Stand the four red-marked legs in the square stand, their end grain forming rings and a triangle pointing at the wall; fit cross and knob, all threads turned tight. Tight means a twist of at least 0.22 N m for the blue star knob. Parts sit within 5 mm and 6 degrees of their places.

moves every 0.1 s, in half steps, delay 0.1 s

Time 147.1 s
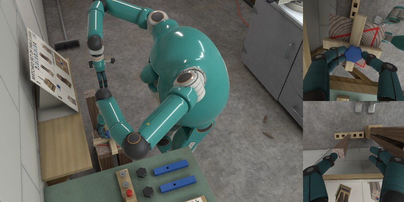C546 R429757531499600500532501405075t500453645i512546647m488545647e429689605 L447772458500600500593500537034t500527645i512476646m488476646e484706393

L501500498500614500500
L501500498500612500500
L501500498500612500500
L501500498500606500500
L501500498500566500500
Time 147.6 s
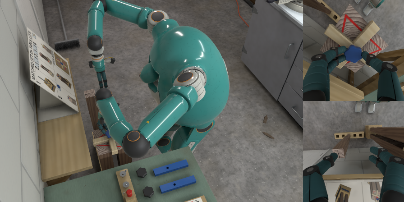C546 R429757531499600500533501405075t500453645i512546647m488545647e429689605 L447772458500600500578500437034t500527645i512476646m488475646e484704393

L501500498500524500500i500513496m500513496
hold
hold
L500500500500496500500t500487496i500510497m500511497
L500500500500492500500t500496499i500504499m500504499
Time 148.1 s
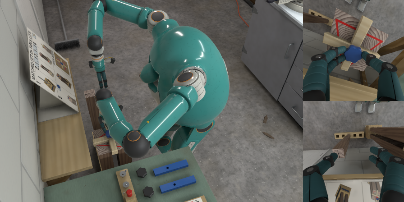C546 R429757531499600500533501405075t500453645i512546647m488545647e429689605 L447772458500600500564500423034t500527645i512476647m488475646e484704393

L498500499500478500500t500501500i500499500m500499500
L498500499500458500500t500502500i500498500m500498500e497496501
L500500500500426500500t500503500i500497500m500497500
L500500500500400500500t500503500i500497500m500497500
L500498500500390500500t500503500
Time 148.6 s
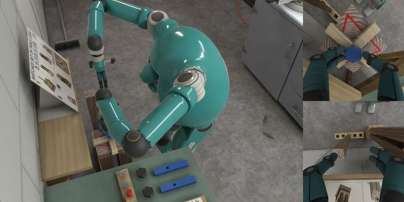C546 R429757531499600501532501405075t500453645i512546647m488545647e429689605 L447772458500600500591500458041t500530645i512472647m488472646e484704393

L500500500500388500500t500501500i500497500m500498500
L500500500500388500500
L500500500500388500500e500504500
L500500500500388500500m500499500
L500500500500386500500t500501500
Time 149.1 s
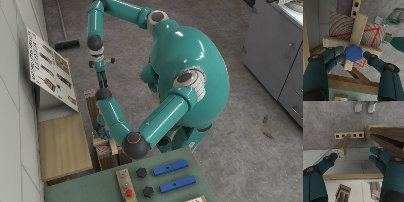C546 R429757531499600500532501405075t500453645i512546647m488545647e429689605 L447772458500600499580500559045t500531645i512469647m488470647e484706393

L500500500502386501500
L500500500502388501500
L500500500500388500500e500504500
L500500500501388498500
L500500500501388498500
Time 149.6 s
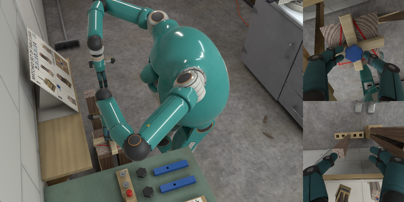C546 R429757531499600501533501405075t500453645i512546647m488545647e429689605 L447772458500600500486500599046t500532645i512469647m488469647e484708393

L500500500500386500500
L500500500500386500500
L500500500500388500500
L500502500500388500500e502506501
L500502500500386500500
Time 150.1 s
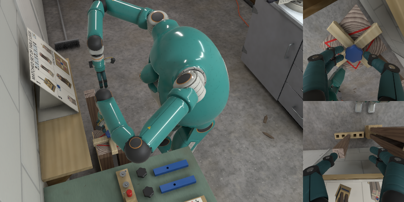C546 R429757531499600500532501405075t500453645i512546647m488545647e429689605 L447772458500600500406500535046t500532645i512469647m488469647e485711393

L500500500501386498500
L500500500501388498500
L500500500500388500500
L500500500500386500500
L500500500500388500500e500506500
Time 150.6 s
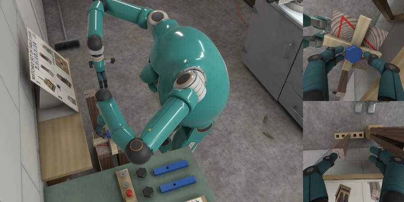C546 R429757531499600500533501405075t500453645i512546647m488545647e429689605 L447772458500600500425500434046t500532645i512469647m488469647e485714393

L500500500500388500500
L500500500500388500500
L500500500501394498500
L500500500501434498500
L500500500500478500500
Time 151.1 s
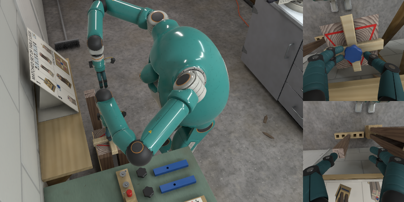C546 R429757531499600500532501405075t500453645i512546647m488545647e429689605 L447772457500600500515500401046t500532645i512469647m488469647e486717393

hold
hold
L500500500500502500500t500496501i500505500m500505500
L500500500500506500500
L500500500500522500500t500496500i500505500m500505500
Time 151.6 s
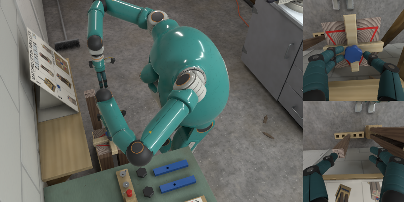C546 R429757531499600500532501405075t500453645i512546647m488545647e429689605 L447772458500600500518500402042t500531645i512471647m488471647e486717393

L500500500500542500500t500495500i500505500m500501500
L500500500500574500500t500493498i500505499m500504499
L500500500500600500500t500481494i500514496m500514496
L500500500500610500500t500477491i500517494m500518494e497482498
L500500500500612500500t500477491i500517494
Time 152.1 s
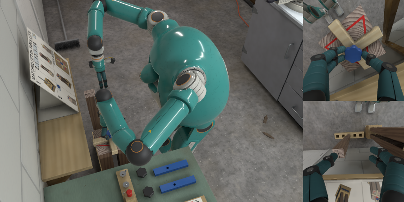C546 R429757531499600501533501405075t500453645i512546647m488545647e429689605 L447772457500600500456500410035t500527645i512475647m488474646e486716393

L502498501499612502500t500475490i500518494m500519494
L502498501499614502500t500473489i500520493m500520493
L502498501500614500500t500472488m500521493
L502498501500614500500
L502498501500614500500t500473489e497484501
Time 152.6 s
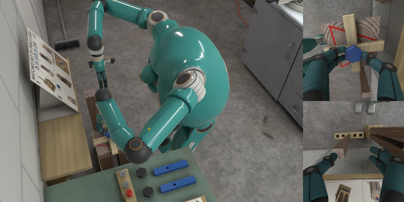C546 R429757531499600501532501405075t500453645i512546647m488545647e429689605 L447772457500600500400500496034t500526645i512476646m488475646e485713393

L502498501500614500500
L504498501500614500500
L504498501499612502500
L503498499499612502500
L503498499500614500500
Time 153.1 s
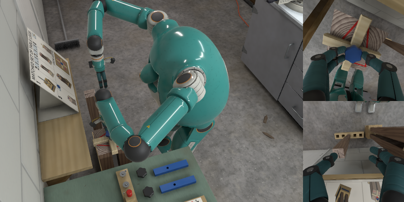C546 R429757531499600500532501405075t500453645i512546647m488545647e429689605 L447772458500600500449500586034t500527645i512476646m488475646e484710393

L503498499500614500500e498484499
L504498498500614500500
L504498498500612500500
L502498497500612500500m500520494
L502498497499614502500
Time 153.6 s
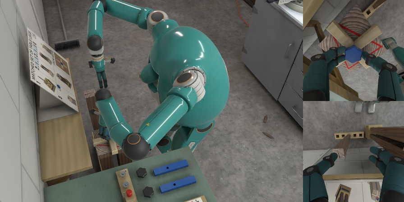C546 R429757531499600500532501405075t500453645i512546647m488545647e429689605 L447772458500600500551500586034t500526645i512476646m488475646e484707393

L502498497499614502500
L502498497498612499500e500486500
L501498496498612499500
L499498497500614500500
L499498497500612500500
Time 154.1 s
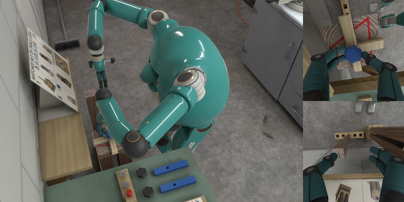C546 R429757531499600500533501405075t500453645i512546647m488545647e429688605 L447772458500600500600500495034t500526645i512476646m488475646e484705393

L499498497499612502500
L499498497499604502500t500474490
L498498499500564500500e498488499
L498498499500524500500
hold
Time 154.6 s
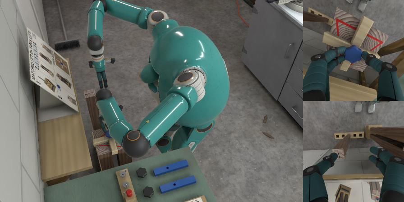C546 R429757531499600501533501405075t500453645i512546647m488545647e429689605 L447772458500600500564500423034t500526645i512476646m488475646e484703393

hold
L498498499500498500500t500480493i500515496m500515496
L498498499500492500500t500493498i500505499m500505499
L498498499500476500500t500501500i500499500m500499500
L498498499500456500500t500502500i500498500m500498500
L498500499500426500500t500503500i500497500m500497500
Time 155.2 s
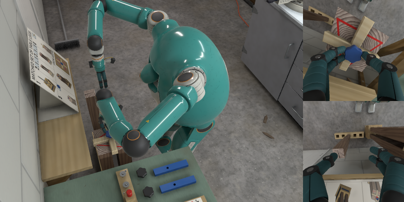C546 R429757531499600500532501405075t500453645i512546647m488545647e429689605 L447772458500600500570500428037t500528645i512474647m488473646e484703393

L500500500501400498500t500503500i500497500m500497500
L502500501501390498500
L502500501500388500500t500501500i500498500
L500502500500388500500i500498500
L500500500500386500500e500502500
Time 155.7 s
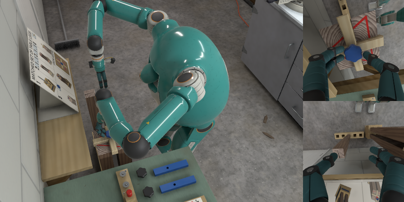C546 R429757531499600501532501405075t500453645i512546647m488545647e429689605 L447772458500600500600500510044t500531645i512471647m488470646e484705393

L500500500500386500500t500501500m500499500
L500500500500388500500
L500500500500388500500
L500500500500388500500
L500500500500388500500
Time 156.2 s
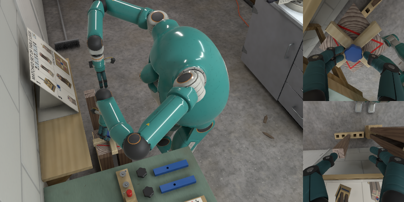C546 R429757531499600500532501405075t500453645i512546647m488545647e429689605 L447772458500600500539500592046t500532645i512469647m488469646e484707393

L500500500500388500500
L500500500500388500500e503504499
L500500500500388500500
L500500500500386500500
L500502500500388500500
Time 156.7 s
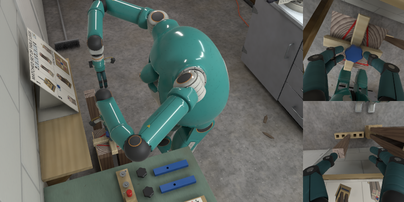C546 R429756531499600500533501405075t500453645i512546647m488545647e429688605 L447772458500600500438500578046t500532645i512469647m488469646e485709393

L500500500500388500500
L500498500500388500500e501506498
L500500500500388500500
L500500500500386500500
L500500500500388500500
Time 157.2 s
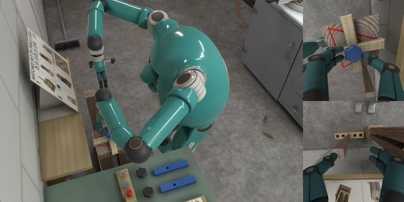C546 R429757531499600501532501405075t500453645i512546647m488545647e429689605 L447772458500600500402500482046t500532645i512469647m488469646e485713393

L500500500500388500500
L500500500500388500500e503506499
L502500501500386500500
L500500500500386500500
L500502500502396501500
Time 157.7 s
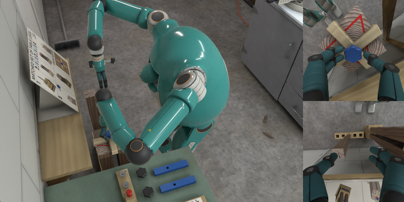C546 R429756531499600500532501405075t500453645i512546647m488545647e429689605 L447772458500600500468500405046t500532645i512469647m488469646e485715393

L500500500500434500500
hold
hold
hold
L500500500502502501500t500495500i500505500m500505500
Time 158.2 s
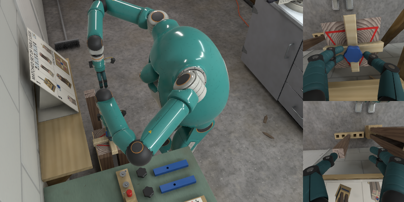C546 R429757531499600500533501405075t500453645i512546647m488545647e429689605 L447772458500600500518500402046t500532645i512469647m488469646e486718394

L500500500502506501500
L500500500500522500500i500505500m500505500
L500500500500542500500t500501500i500505500m500505500
L500500500500574500500t500494499i500504499m500504499
L500500500500600500500t500481494i500513496m500512496
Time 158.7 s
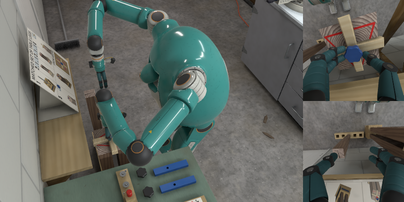C546 R429757531499600500532501405075t500453645i512546647m488545647e429689605 L447772458500600501494501400038t500529645i512474647m488474647e486717393

L501500498498610499500t500470488i500520493m500520493e497482498
L500500500500612500500t500470487i500522492m500522492
L502500501500614500500t500470487i500523492m500523492
L502498501499614502500t500472488i500522492
L502498501499612502500t500472489i500521493m500522493
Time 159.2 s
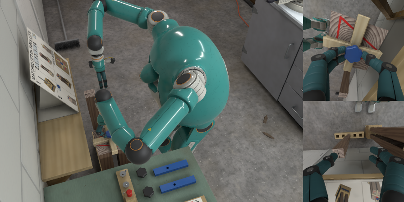C546 R429757531499600501532501405075t500453645i512546647m488545647e429689605 L447772458500600500411500455033t500526645i512476646m488475646e485714393

L502500501500614500500t500473489i500520493m500521493
L503500499500614500500m500520493
L503498499500614500500t500474490m500520494e497482498
L503498499499614502500i500519494
L503500499499612502500
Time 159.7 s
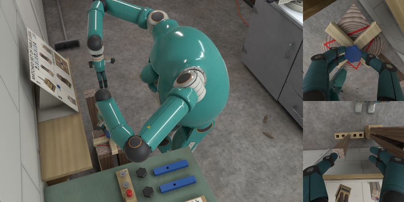C546 R429757531500600501532501405075t500453645i512546647m488545647e429689605 L447772458501600500418500558033t500526645i512476646m488475646e485711393

L503500499500612500500
L503498499500612500500
L503498499500612500500t500475490i500518494m500518494
L503500499500614500500
L501500498500614500500e501484498
